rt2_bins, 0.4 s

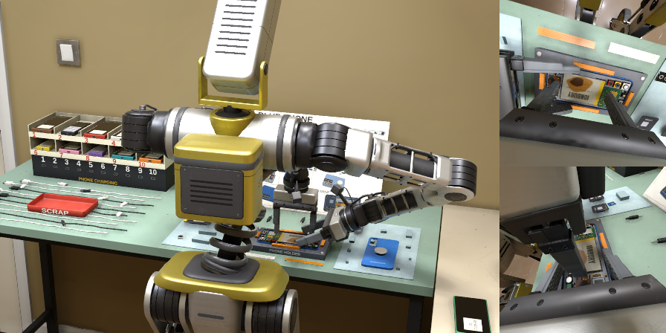R 290 -130 37, 0 89 -46, 100 0 0, 72. L 286 -104 49, 0 1 -100, 4 100 1, 85. Base. Camera -1453 -405 871, 91 22 -34, 24 -97 1

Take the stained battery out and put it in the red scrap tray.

0 128 128 128 128 128 128 87 128 128 116 128 128 128 59 128 128 128
